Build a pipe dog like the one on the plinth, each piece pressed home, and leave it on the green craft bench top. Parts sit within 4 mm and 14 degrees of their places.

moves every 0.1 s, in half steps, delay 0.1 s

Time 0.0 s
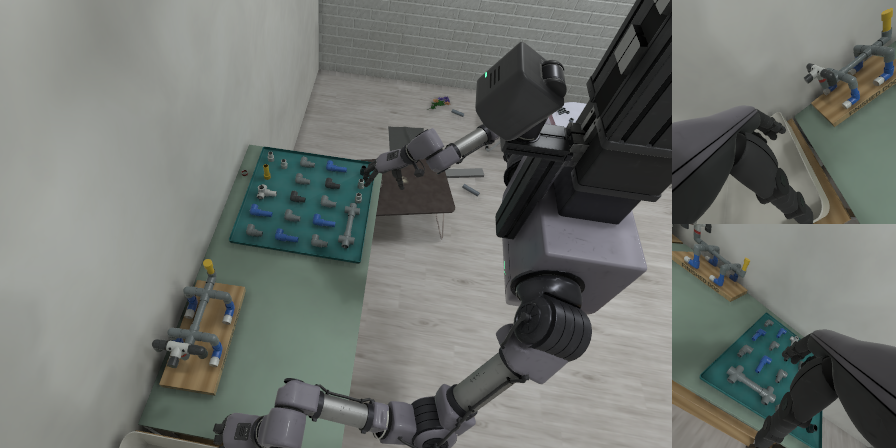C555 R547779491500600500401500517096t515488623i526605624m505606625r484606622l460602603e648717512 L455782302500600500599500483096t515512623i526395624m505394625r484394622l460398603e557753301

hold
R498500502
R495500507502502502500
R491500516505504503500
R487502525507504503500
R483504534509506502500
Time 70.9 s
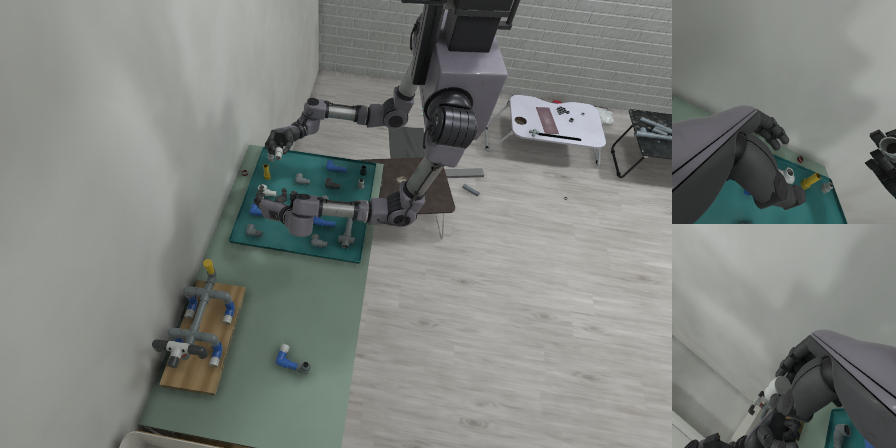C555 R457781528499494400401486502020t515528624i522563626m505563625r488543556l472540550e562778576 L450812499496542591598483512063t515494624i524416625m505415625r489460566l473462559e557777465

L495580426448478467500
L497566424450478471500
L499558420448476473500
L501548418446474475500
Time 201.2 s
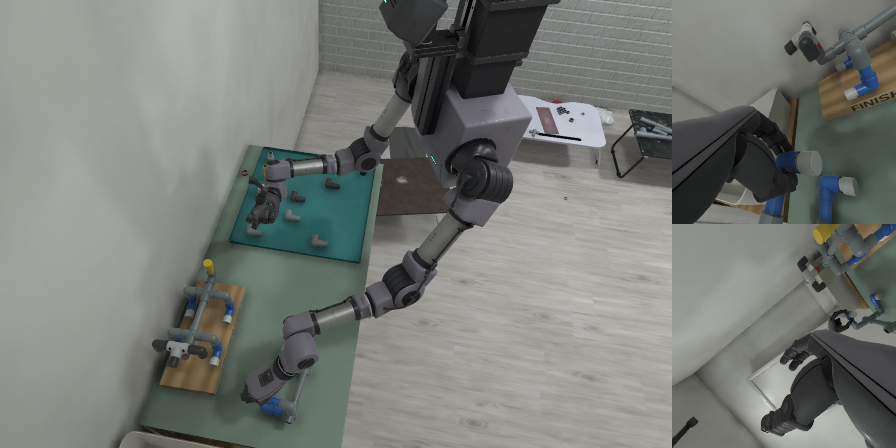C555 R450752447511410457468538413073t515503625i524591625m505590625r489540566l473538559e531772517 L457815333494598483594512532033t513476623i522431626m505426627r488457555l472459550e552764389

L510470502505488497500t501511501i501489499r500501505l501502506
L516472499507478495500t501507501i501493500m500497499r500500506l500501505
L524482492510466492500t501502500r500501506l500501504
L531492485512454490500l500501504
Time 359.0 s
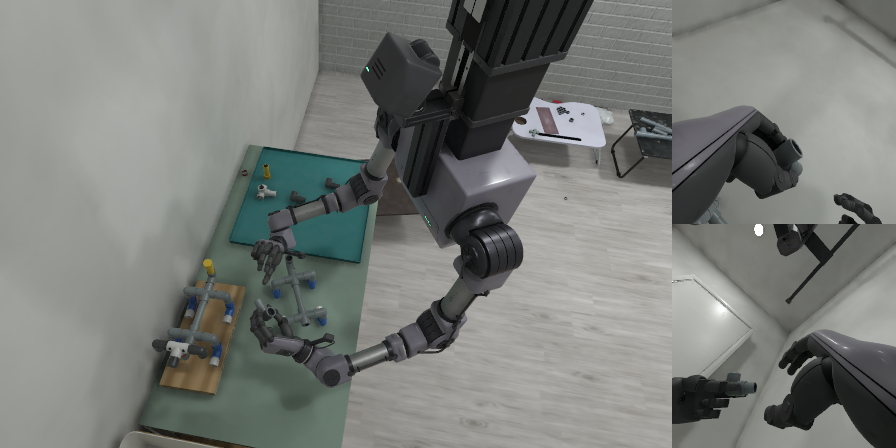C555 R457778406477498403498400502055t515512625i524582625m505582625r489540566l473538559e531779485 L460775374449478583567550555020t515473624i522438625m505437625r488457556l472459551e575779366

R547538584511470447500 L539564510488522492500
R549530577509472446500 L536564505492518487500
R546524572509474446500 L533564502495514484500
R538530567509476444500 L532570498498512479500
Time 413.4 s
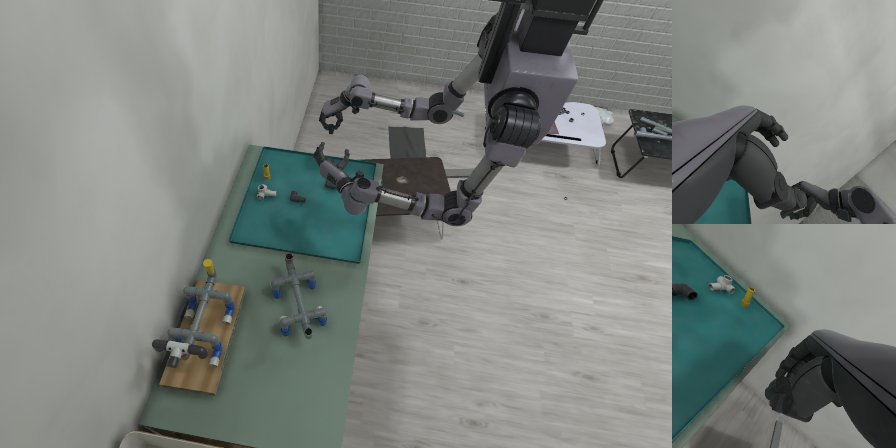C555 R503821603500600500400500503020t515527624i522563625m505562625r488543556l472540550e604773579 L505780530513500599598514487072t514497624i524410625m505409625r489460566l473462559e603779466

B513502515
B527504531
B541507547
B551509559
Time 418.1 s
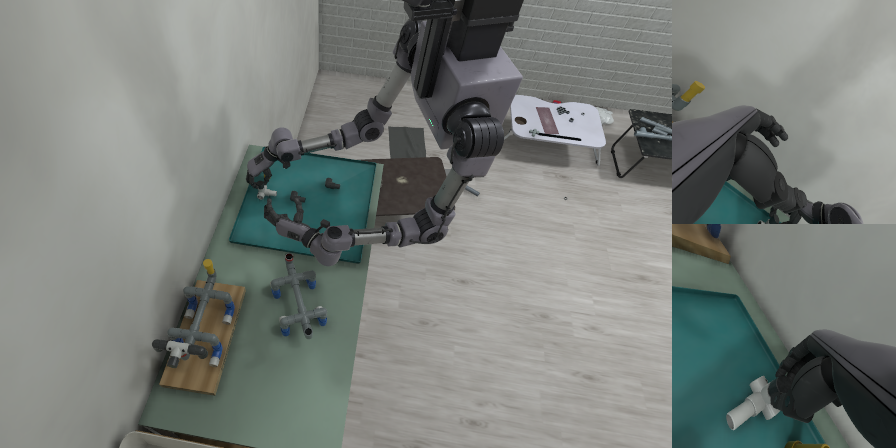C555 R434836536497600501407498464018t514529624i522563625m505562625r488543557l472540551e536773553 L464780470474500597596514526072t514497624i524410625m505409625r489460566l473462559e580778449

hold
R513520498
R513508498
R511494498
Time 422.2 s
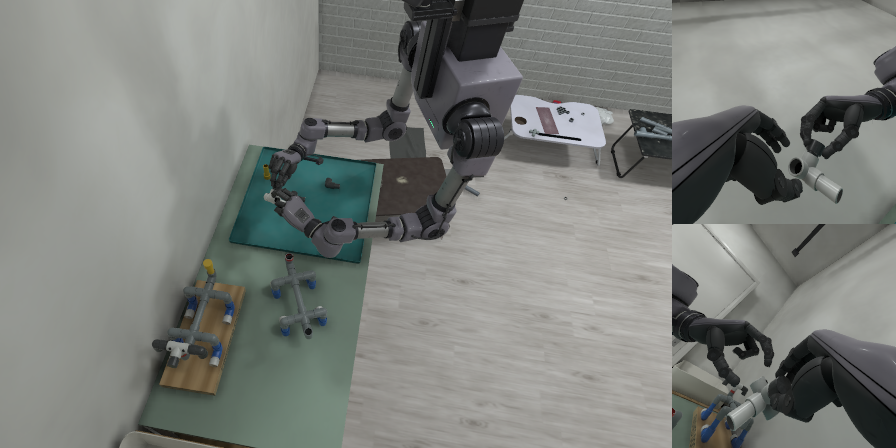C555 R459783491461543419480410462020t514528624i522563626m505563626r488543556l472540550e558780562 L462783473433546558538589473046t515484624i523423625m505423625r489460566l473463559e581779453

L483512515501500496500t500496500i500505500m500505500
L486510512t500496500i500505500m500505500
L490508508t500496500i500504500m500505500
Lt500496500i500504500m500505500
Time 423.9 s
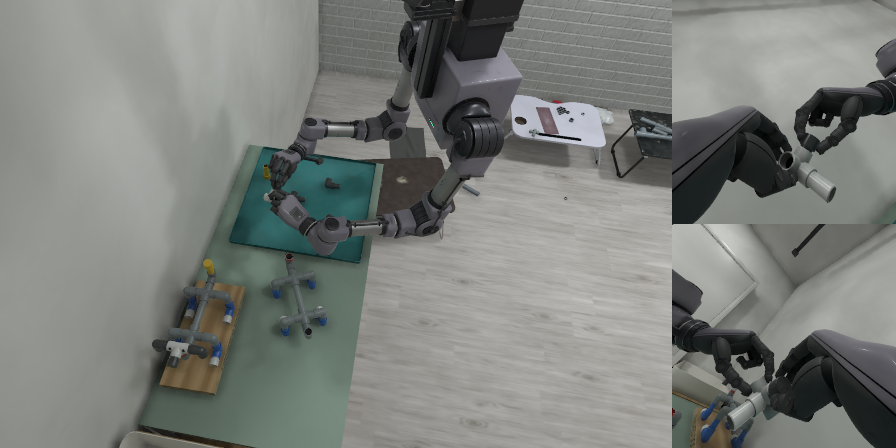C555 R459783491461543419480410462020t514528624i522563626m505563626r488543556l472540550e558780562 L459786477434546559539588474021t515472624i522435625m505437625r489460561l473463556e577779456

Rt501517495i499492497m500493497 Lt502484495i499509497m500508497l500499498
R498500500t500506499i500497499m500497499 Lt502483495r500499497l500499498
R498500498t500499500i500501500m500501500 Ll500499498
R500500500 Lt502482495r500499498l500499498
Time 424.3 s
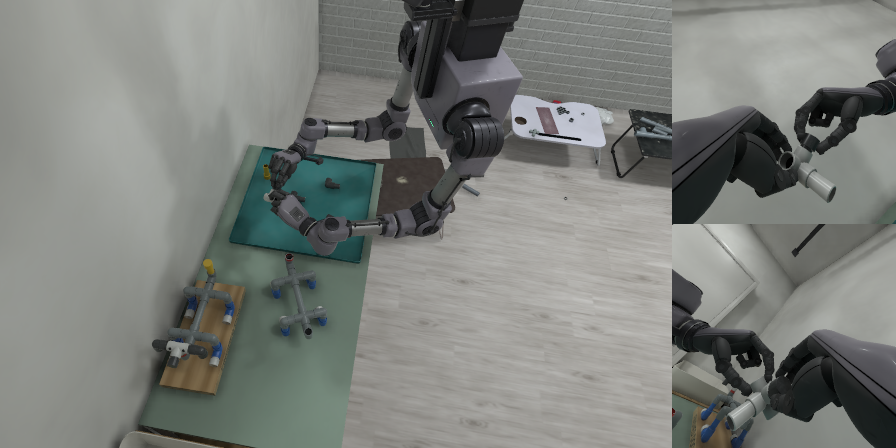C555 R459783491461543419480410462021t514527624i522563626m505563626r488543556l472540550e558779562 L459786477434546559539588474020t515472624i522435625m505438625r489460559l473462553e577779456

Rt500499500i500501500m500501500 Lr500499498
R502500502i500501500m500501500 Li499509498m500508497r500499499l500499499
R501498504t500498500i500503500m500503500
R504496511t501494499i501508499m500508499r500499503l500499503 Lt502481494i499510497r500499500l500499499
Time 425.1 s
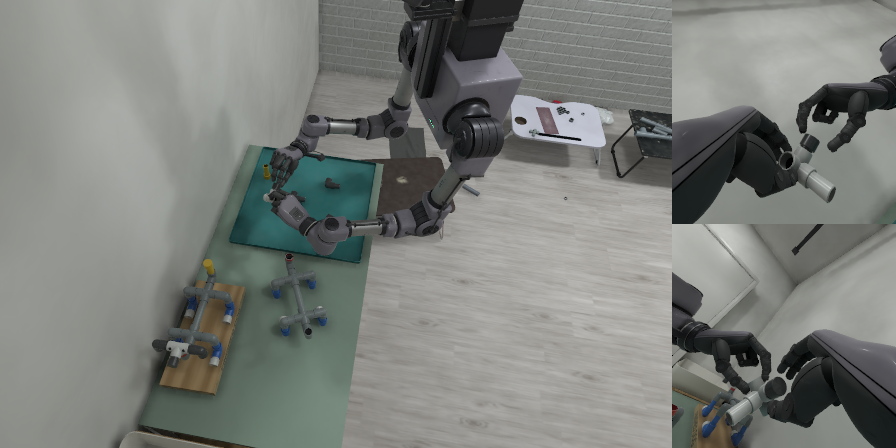C555 R461784496461547421477412459045t515517625i523576626m505576625r488542561l473538556e561780567 L459786477434546559539588474020t515472624i522435625m505438625r488457556l472460551e577779456

R505562548526506478500i501508500m500508500r500499504l500500502
R502584555534512472500
R499598561538516468500t500499500m500502500
R499602569541520467500
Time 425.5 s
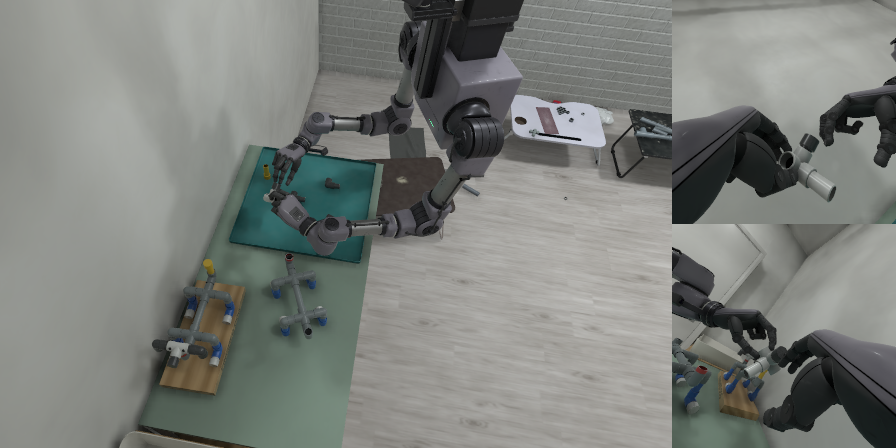C555 R462796506466565432463424446062t515508625i524585626m505585625r489540566l473538559e564780570 L459786477434546559539588474020t516472624i522435625m505438625r488457556l472460550e577779456

R501596573540522469500
R505588584542528469500
R508582591544532470500
R509568593543532475500
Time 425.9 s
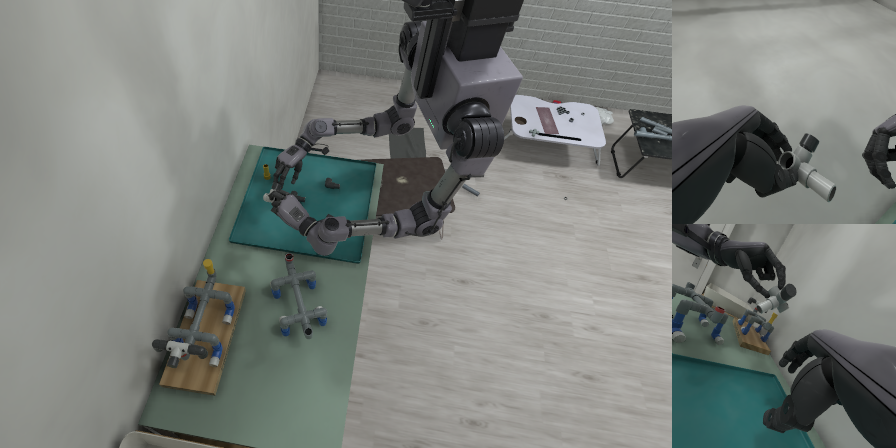C555 R462820526477591464435458436062t515508625i524585626m505585625r489540566l473538559e568780570 L459786477434546559539588474020t516472624i522435625m505438625r488457556l472460550e577779456

R510558599545534478500
R510544598544536482500
R510530591541536487500
R510518577534532492500
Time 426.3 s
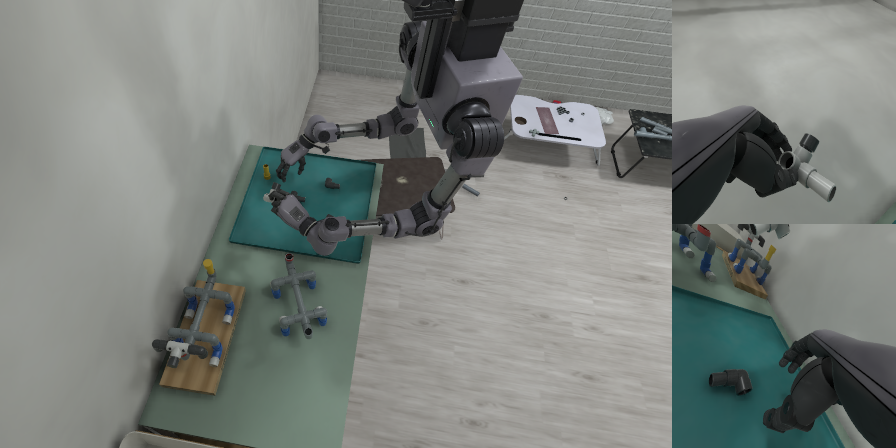C555 R465831546486599495418485445062t515508625i524585626m505585625r489540566l473538559e570780569 L459786477434546559539588474020t516472624i522435625m505438625r488457556l472460550e577779456

R509510561527526495500
R507504540519518497500
R504502523513510498500
R502500509506504499500
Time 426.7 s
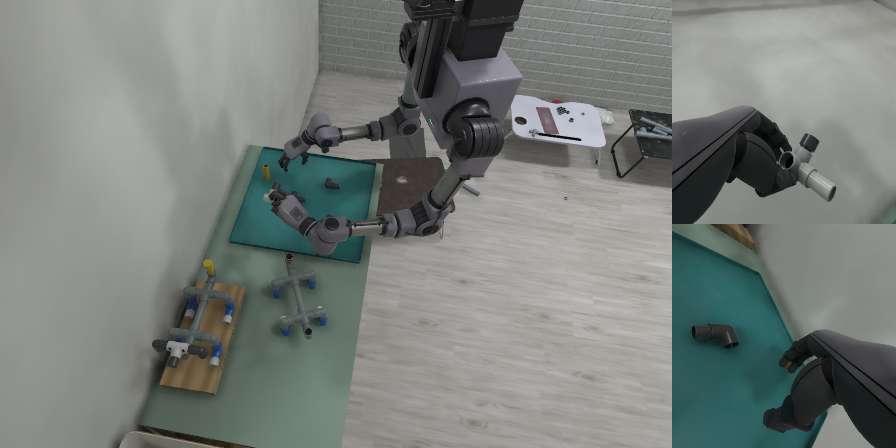C555 R467834560492598516408499460062t515508625i524585626m505585625r489540566l473538559e572780569 L459786477434546559539588474020t516472624i522435625m505438625r488457556l472460550e577779456

R500500502
hold
hold
B499501501
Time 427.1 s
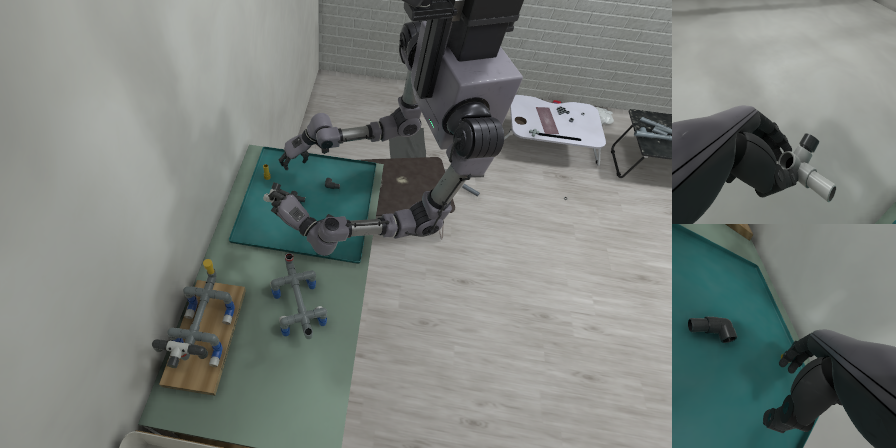C555 R467834562492598519407500462062t515508625i524585626m505585625r489540566l473538559e572780568 L459786477434546559539588474020t516472624i522435625m505438625r488457556l472460550e577779456

B499510510
B499524524
B498537537
B497541541
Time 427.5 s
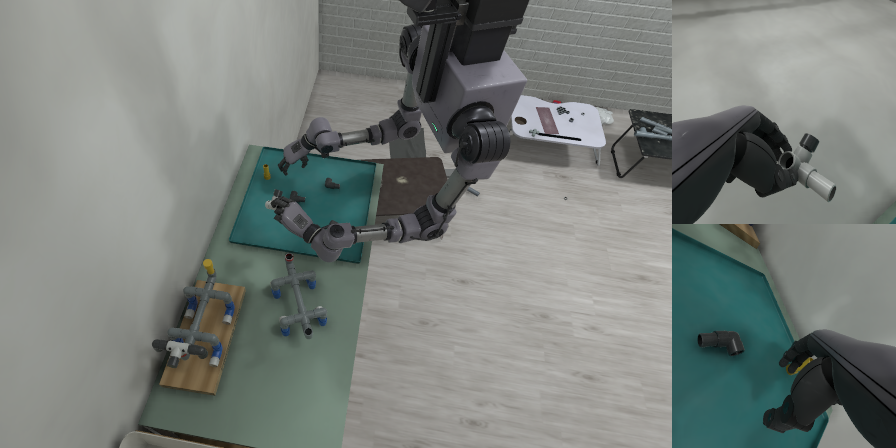C555 R466834550491598519409500458062t515508625i524585626m505585625r489540566l473538559e572780564 L462786465431546556540588476020t516472624i522435625m505438625r488457556l472460550e580779452

Lt501480494i499511497m500508497 B497536536
B498521521
hold
hold
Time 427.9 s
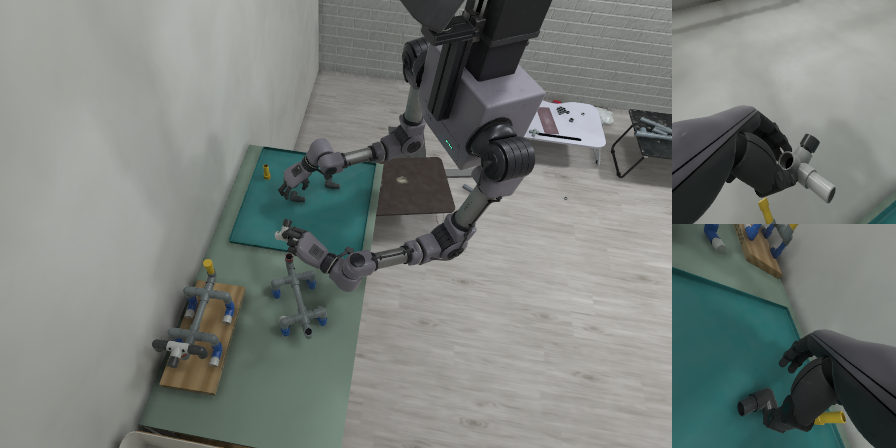C555 R469834526490598518413500450062t515508625i524585626m505585625r489540566l473538559e572780547 L472786440427547549542588480020t515472624i522435625m505437625r488457556l472460550e592779436

hold
hold
hold
hold
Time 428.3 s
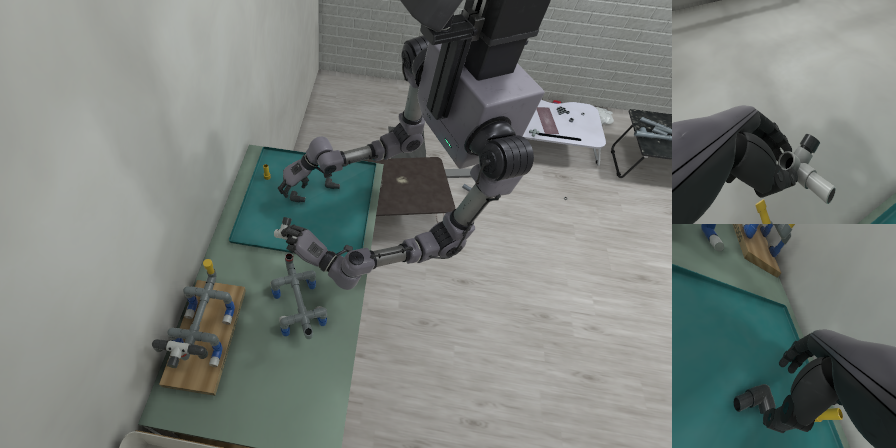C555 R468834527490598518413500450062t515508625i524585626m505585625r489540566l473538559e572780548 L471786442427546550542588480020t514472624i522435625m505437625r488457556l472460550e591779437

hold
R497506501t500504500i500497500m500496500
R494516504t500505500i500496500m500495500
R493528508i500496500m500495500
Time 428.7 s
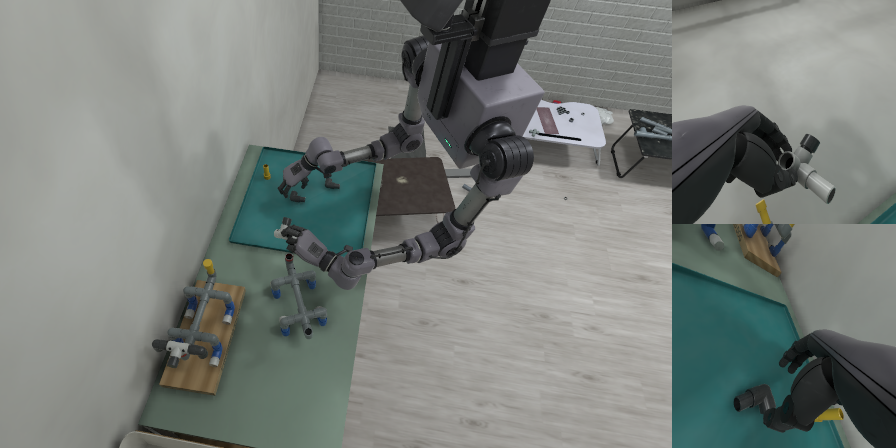C555 R468835528490598518413500450059t515510625i524584626m505584625r489540566l473538559e571780548 L471786442427546550542588480020t514472624i522435625m505437625r488457556l472460550e591779437

R492538510t500504500i500495500m500495500
R493546508t500504500i500495500m500495500
R496544505t500504500i500495500m500495500
R499534502t500504500i500495500m500495500 Lt503480494
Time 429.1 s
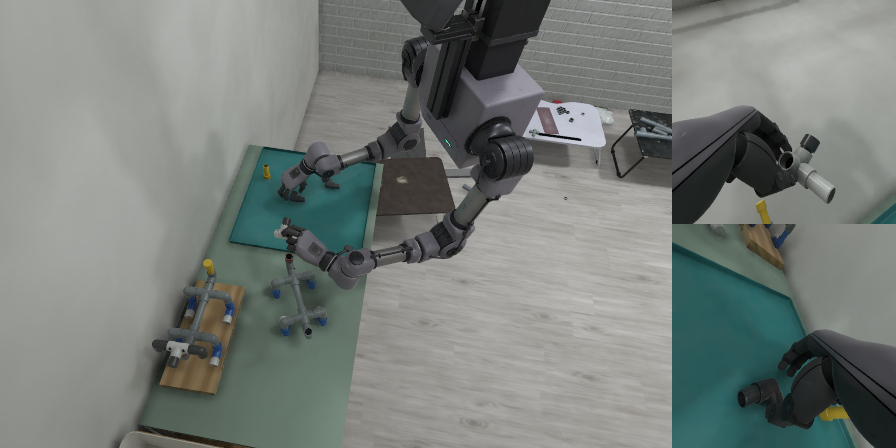C555 R466843529490598518413500450048t515515625i523578626m505577625r489540566l473538559e569780549 L471786442427546550542588480020t514472624i522435625m505437625r488457556l472460550e591779437

R500522500t500504500i499495500m500495500
Rt500504500i499494500m500495500
R500502500t500504500i499494500m500495500
Rt500505500i499494500m500495500
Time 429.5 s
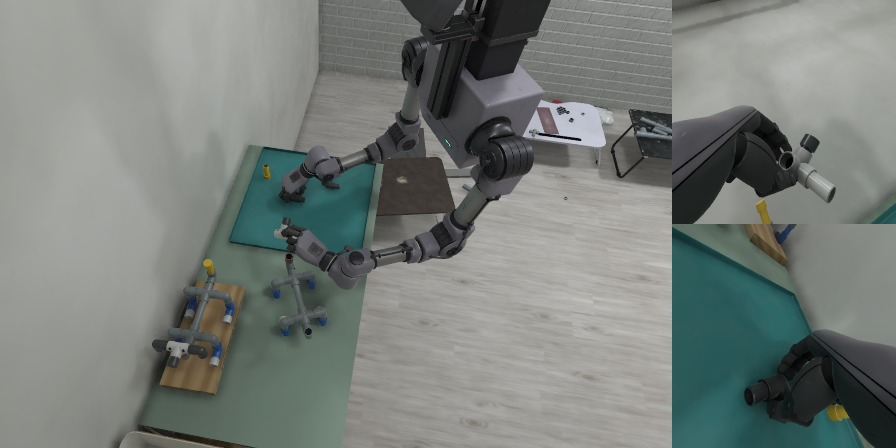C555 R466847529490598518413500450036t515520625i523571626m505571625r489540566l473538559e568780549 L471786442427546550542588480020t515472624i522435625m505438625r488457556l472460550e591779437

Rt500505500i499494500m500495500
Rt501500500i500498500m500495500 L501498503497500503500
Rm500495500 L503496505496500507500
Rm500495500 L505492510492502512500
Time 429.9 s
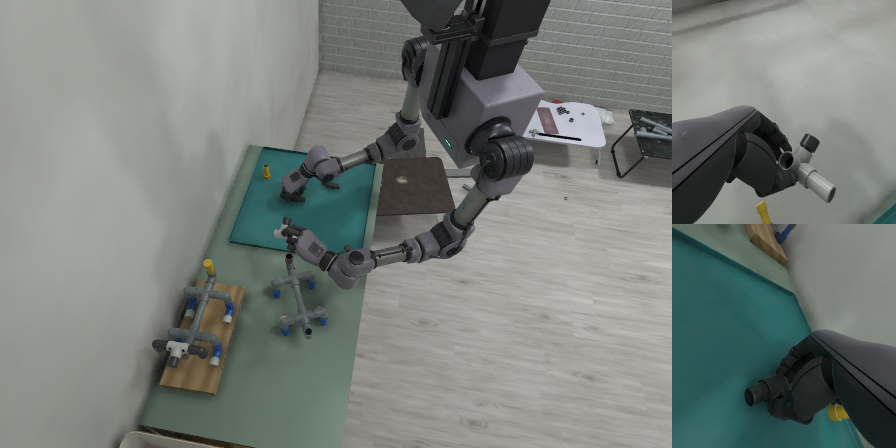C555 R466847529490598518413500450031t515521625i522569626m505565625r489540566l473538559e568780549 L471786442426546549541589478020t515472624i522435625m505438625r488457556l472460550e591779437

Rt500501500m500495500 L506486515488502517500
R500492500t500504499i500497499m500499499 L509482518486502525500
R500480500t500512498i499494498m500497498r500500499 L511480518484502529500
R498458499t501519496i499491498m500494497r500500497l500500498 L511478518482500530500
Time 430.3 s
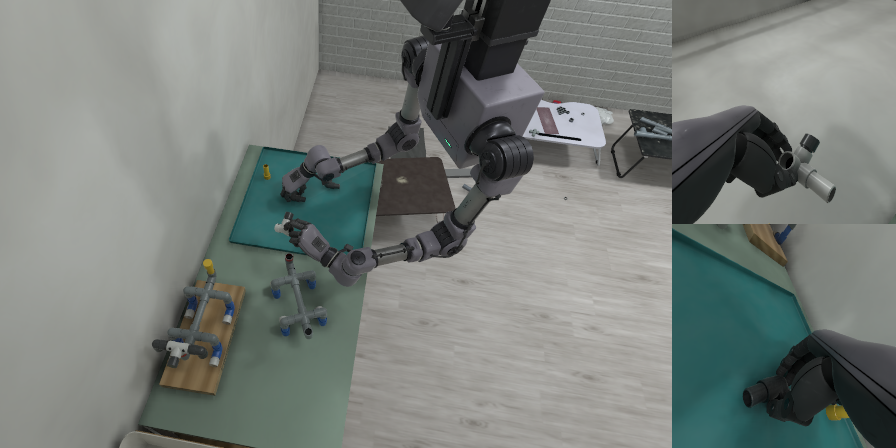C555 R466845530490598518413500450029t515521624i522567625m505563625r489540566l473538559e568780549 L473782446419538545525592468020t515472624i522435625m505438625r488457556l472460550e593779438

R497440495t502523494i499489497m500491496 L511474518482498530500
R497436482492496499500r500500497l500500497 L511474518484498530500
R497442463484490499500i499488497m500490496r500500497 L512474514484498530500
R496456436470482501500t502520495i499487497l500500498 L512472514486496531500
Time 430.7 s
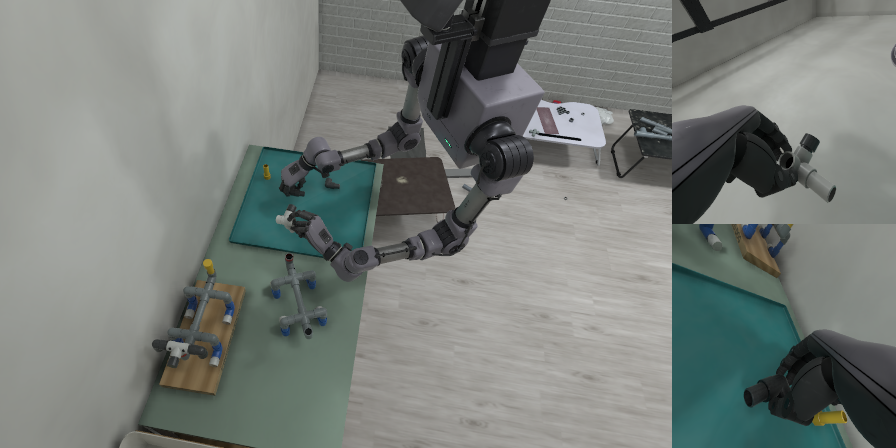C555 R466834527490599514414498448027t515523624i522567625m505562625r489540562l473538556e569780549 L475776449412526540507590457020t515472624i522435625m505438625r488457556l472460550e594779440

R494472410459476503500r500500497l500500498 L512472514486494531500
R493476393450474505500 L513472513485494533500
R490470387445476507500r500501497l500501498 L513472511488494532500
R491460386440480510500 L512472508488492530500
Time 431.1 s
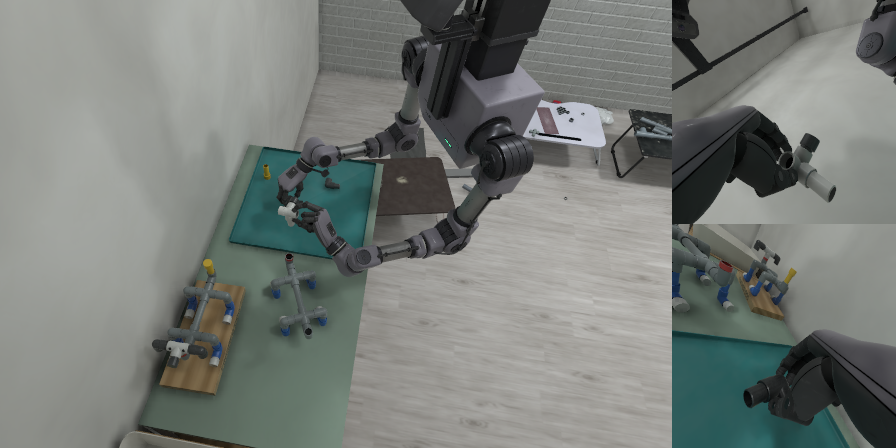C555 R465827506487598482424479438026t515523624i522567626m505562625r489540559l473538554e567780548 L477770452406508534488584447020t515472624i522435625m505438625r488457556l472460550e595779441

R491448392439484512500r500501498l500501498 L512474508489492528500
R490436402441488512500 L510478508493494523500
R485426411441492512500r500501498l500501498 L507484504495496515500
R483418423441498512500 L504492501498498508500
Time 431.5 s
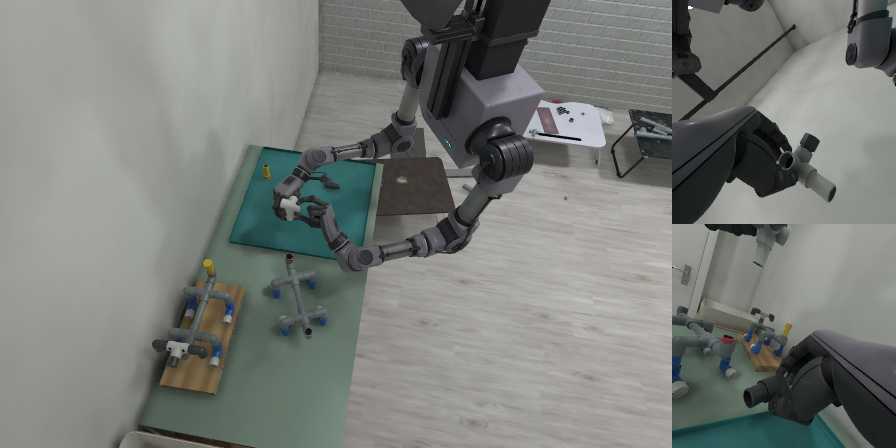C555 R463814482483580442434447446026t515523624i522567626m505562625r488542557l473539552e563780546 L480764453404493529477577441020t515472624i522435625m505438625r488457556l472460550e597780442

R483414436444502511500
R480408445443506509500 L500500500t504480494
R476406457445508507500
R473404468446512505500
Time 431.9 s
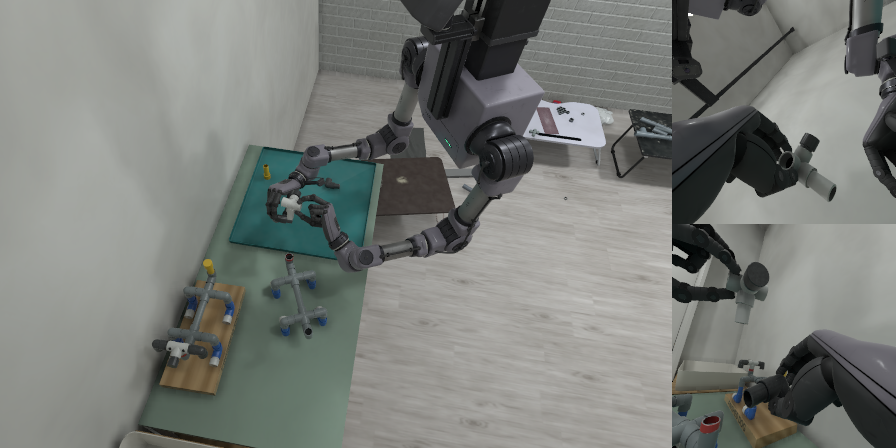C555 R458792467476544414439424478026t515523624i522567626m505562625r488542556l472539551e557780544 L480763453404491528475576440020t516472624i522435625m505438625r488457556l472460550e597780443

R471404478447514502500
R470408488451516497500
R470414496454516493500
R479430500461514491500 Lt501480494i499512496
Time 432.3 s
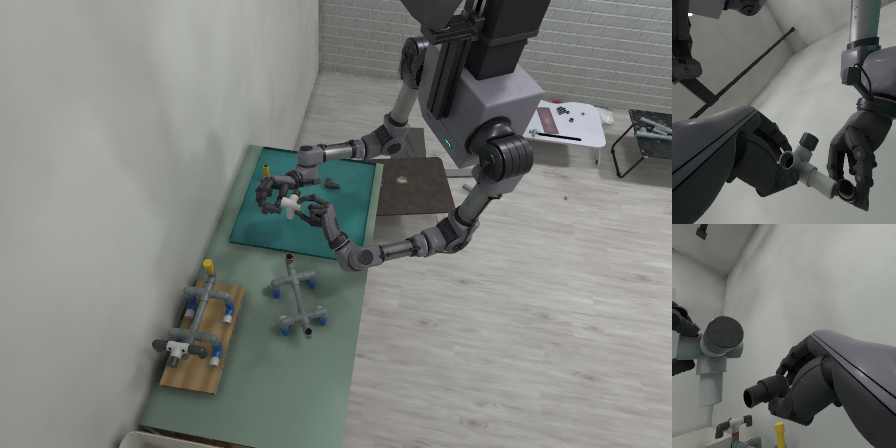C555 R452773463466515407438422510026t515523624i522567626m505562625r488542555l472539551e554779542 L480763453404491528475576440020t517472624i522435625m505438625r488457556l472460550e597780443

R489446501469510492500
R503464499477506494500
R513480498487504496500
R516492497494502498500t503521495m500491497r500501500l500501500
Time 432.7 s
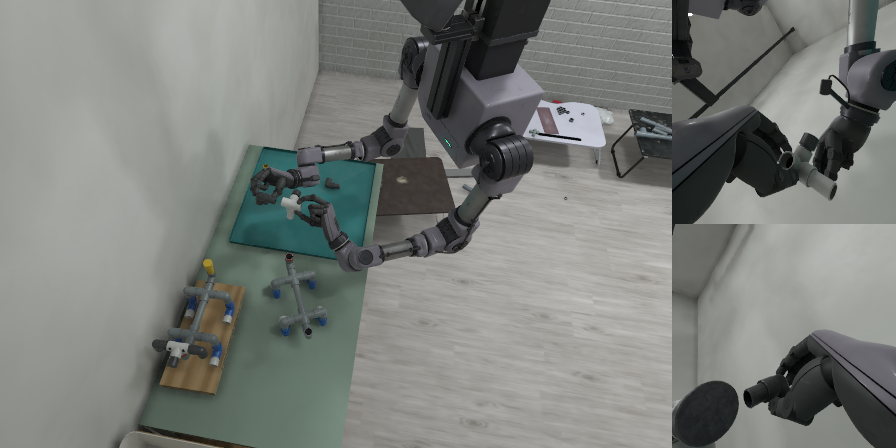C555 R450762463460498408435430529026t515523624i522567626m505562625r488542555l472539551e553779540 L480763453404491528475576440020t516472624i522435625m505438625r488457556l472460550e597780442

R514498496
hold
hold
hold
R503502499500498500500
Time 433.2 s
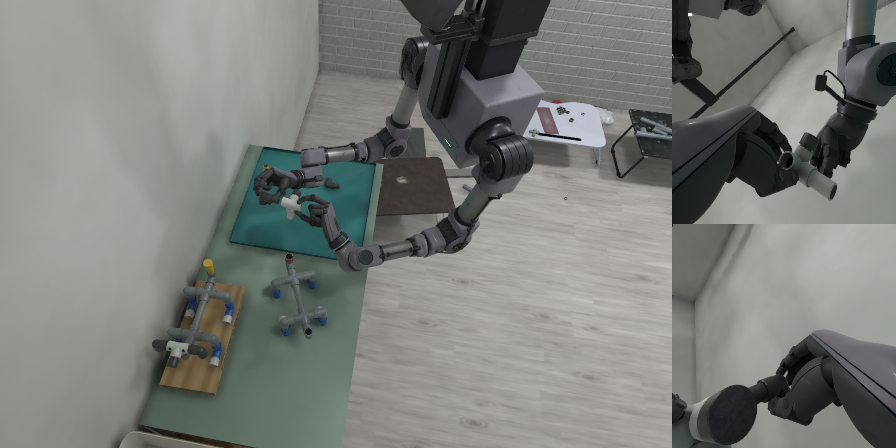C555 R452762463460497408435430531026t515523624i522567626m505562625r488543555l472540551e556779539 L480763453404491528475576440020t516472624i522435625m505438625r488457556l472460550e597780442

R505502497503494499500
R509502497503490497500
R513502498503490497500
R520502496503494499500
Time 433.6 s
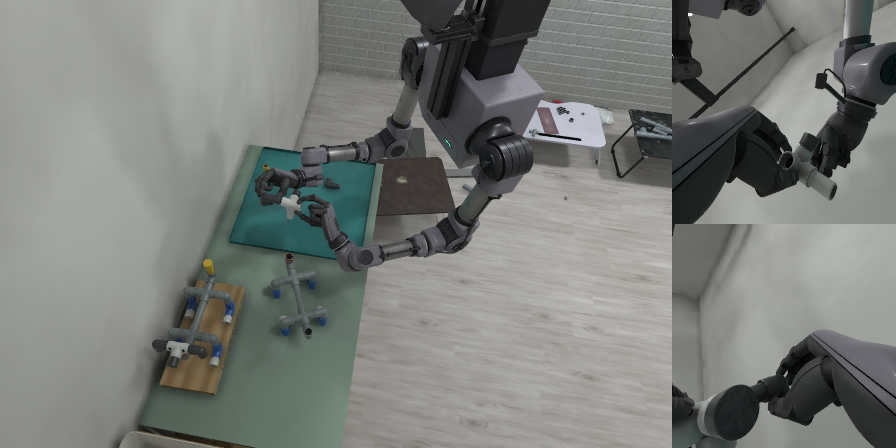C555 R454762462465499406432431525026t515523624i522567626m505562625r488543555l472540551e558779539 L480763453404491528475576440020t516472624i522435625m505438625r488457556l472460550e597780442

R521502494
R516502495
R511502497 Lt501480494
hold
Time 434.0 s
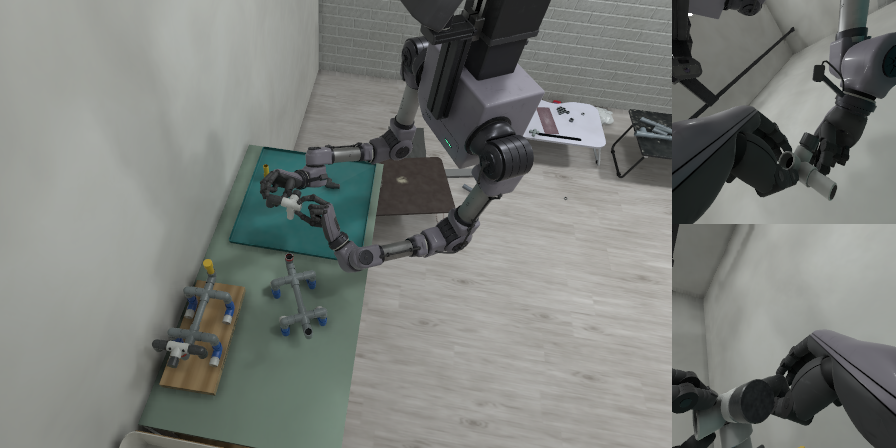C555 R458763461466500406432431524026t515523624i522567626m505562625r488543555l472540551e561780538 L480763453404491528475576440020t516472624i522435625m505438625r488457556l472460550e597780442

hold
hold
R503500499t504526492i499484495m500489495 L496498501t502475491i499514495m500510496l500500501
R507500498498498499500t506541482i498476490m500481490r500499501 L493498502t504460481i498522492m500518492r500500501
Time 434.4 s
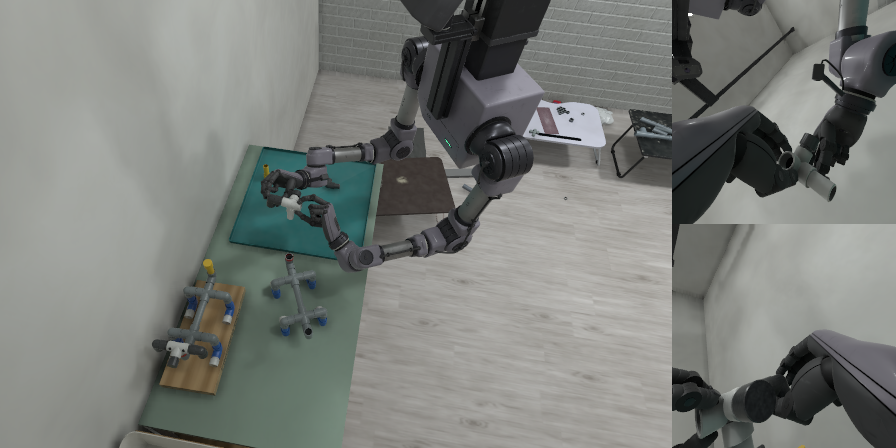C555 R458763461466500406432431525026t515523624i522567626m505562625r488543555l472540551e562780538 L480763453404491528475576440020t515472624i522435625m505438625r488457556l472460551e597780442

R512500495t507551473i498470487m500476486 L489498503t507451472i498527488m500523488
R516502495497498501500 L484498505t507451471i498528487r500500499
R521502494495498503500t508547475i497468486m500473485 L477498505i498529487m500525487r500500499
R523504495t508547474i497468487m500472485r500501499 L473498506t508451470i498527488m500525486
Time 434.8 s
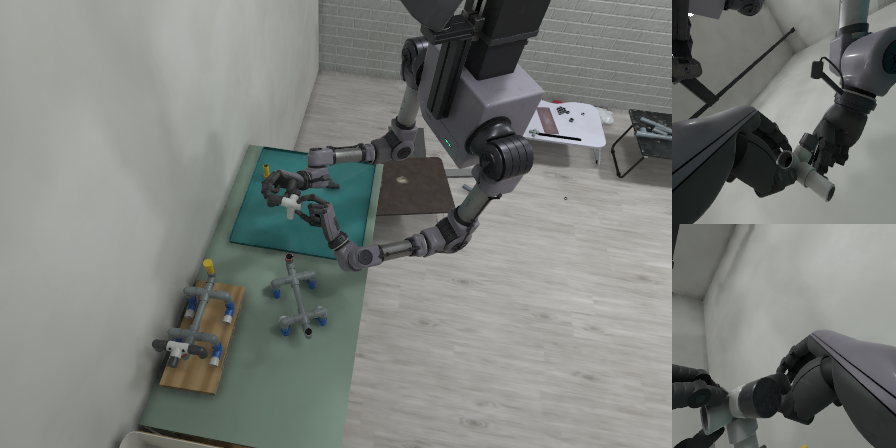C555 R460763461466498406432431526024t514529623i523570626m505566626r488542556l472540551e562780538 L479763454405491529475576440018t514470624i522435625m505437625r488457556l472460551e596779443

R523504495497498501500m500471484 L473496506l500500499
R523504493 L473496506500498500500
Rt509541475
R518504497499496502500 L472494503
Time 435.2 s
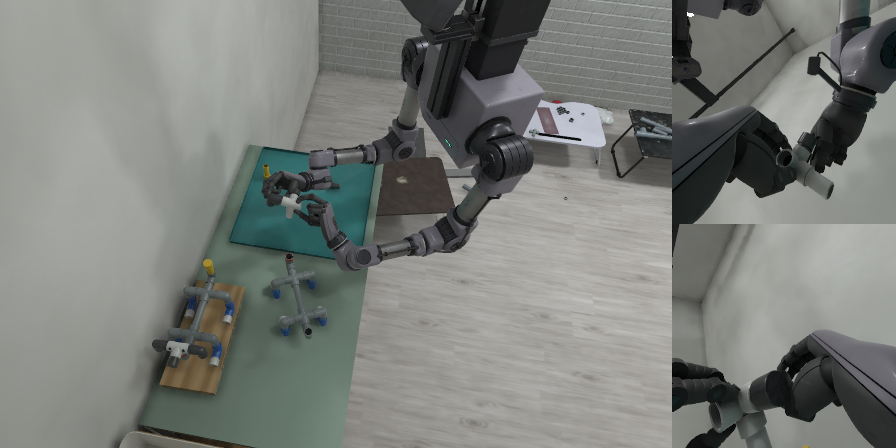C555 R460763460465497406432432527024t511534622i523575627m505572627r488543555l472540551e563780537 L479764454405491529475576440018t514469624i522435625m505437624r488457556l472460551e595779443

hold
hold
R515504499 L479494501
R511504499 L483494501
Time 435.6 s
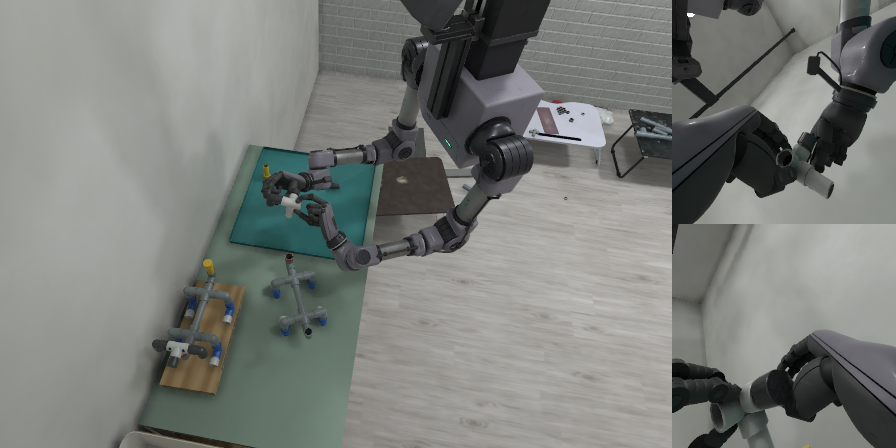C555 R460763460466496406432432528024t511535622i523575627m505572627r488543555l472540551e563780537 L479763454405491529475576441018t515469624i522435625m505438624r488457556l472460550e595779443

R501502503 L490496499
R494502504 L499498497
R492502504 L503500497
R494500504i497467487m500471485 L505500497
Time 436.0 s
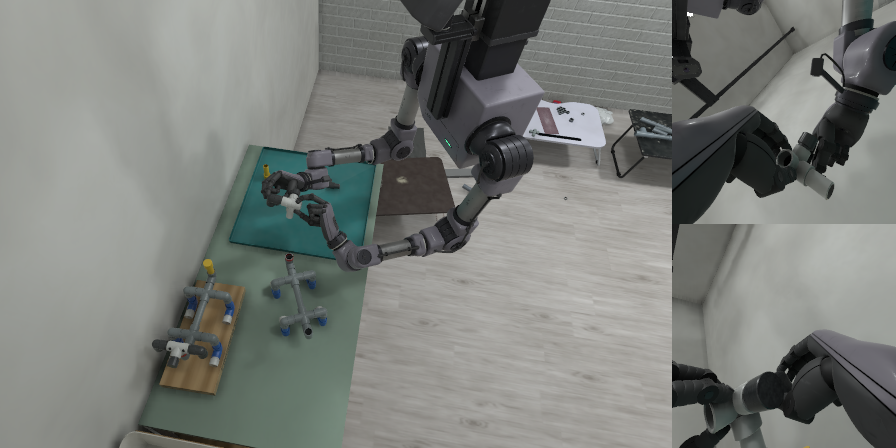C555 R459763461467496406432432527024t514529623i523571626m505566626r488543555l472540551e561780538 L479763454404491528475576440018t514469624i522435625m505437625r488457556l472460550e596779443

R495500503i497469488m500474487
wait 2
Rt505547474
Rt505544477i498472490m500477489 Lt507461481i498522492m500521490
Rt503539482i498476492m500481491 Lt502486496i499508498m500507497
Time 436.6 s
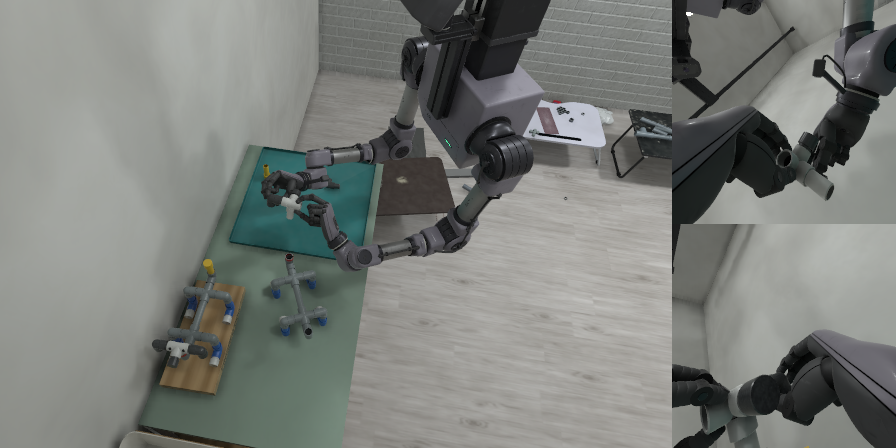C555 R459763461467496406432431526024t515528623i522570626m505564626r488543555l472540551e561780538 L479763454404491528476576440018t514469624i522435625m505437625r488457556l472460550e596779443

R499500502t502535485i498478493m500483493 L503500499t500501500i500499500m500499500
R502500501t501532487i498480494m500484494 L501500498
Rt501531488i499481494m500485494 Li500499500m500499500
Rt501529489i499482495m500486494 L503498499t500499499i500499500m500499500
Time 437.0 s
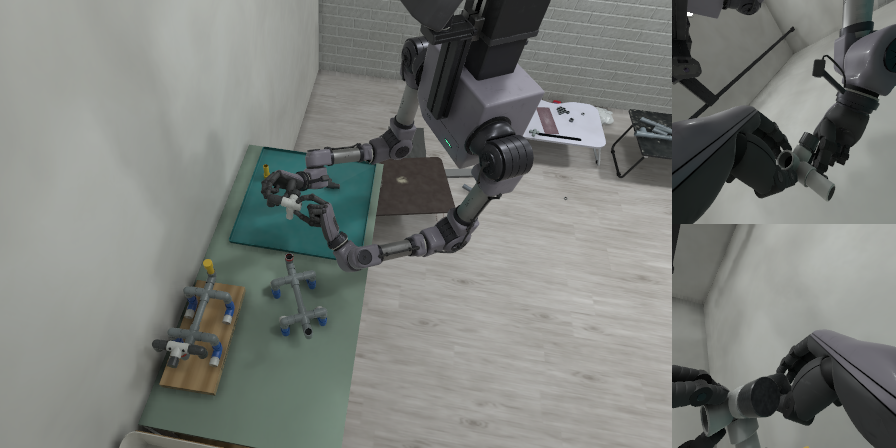C555 R459763461467496406432432526025t514527623i522570626m505565626r488543555l472540551e561780538 L479763453404491528475576440023t514473624i522433625m505436625r488457556l472460550e596779443

Rt504528490i499483495 L509500497t500502499i500497500m500497500
Rt504527490 L523502495t500507500i501493500m500493500r500501503l500501503
Rt505527491i499484496 L535504490t501511500i501491500m500491500r500501505l500501504
Rt505527491i499485496m500486495 L537504489t501512501i501489500m500489500r500501505l500501504
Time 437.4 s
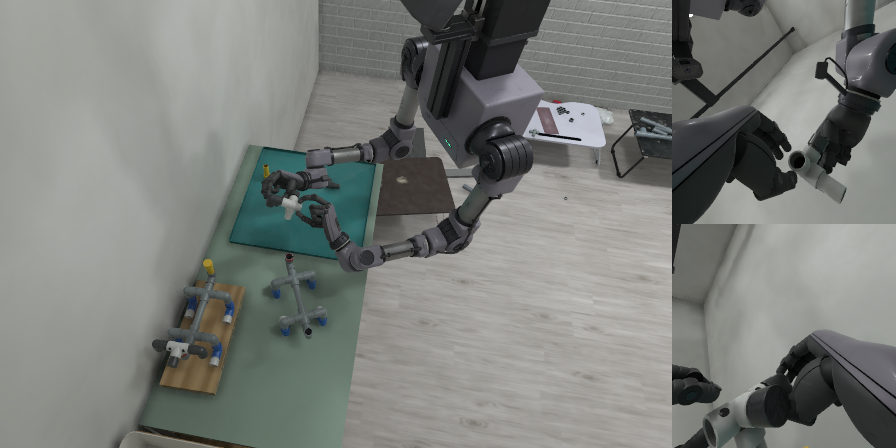C555 R459763461467496406432431526025t510527623i522569626m505565626r488543555l472540551e561780539 L482763453404491528475576440028t513474623i523430625m505433625r488457556l472460551e598780442

Rm500487495 L533504490t501510501i501489500m500489500r500501506l500501505
Rt506527491 L521502494t501509501i501488500m500489500r500501505l500501504
Ri499486496 L509500499t501507500m500492500r500501504l500501504
L502500501i500496500m500495500
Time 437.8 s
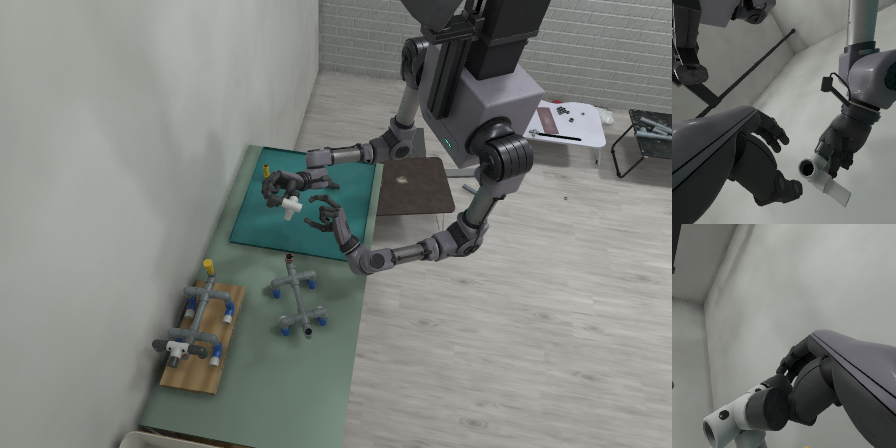C555 R459763461467496406432431526025t510526623i522568626m505565626r488543555l472540551e561780539 L488764451404491528476576440054t515487625i524416625m505420625r489459563l473462557e605780440

Lt500502500i500501500r500501501
hold
Li500502500
hold
B498497495
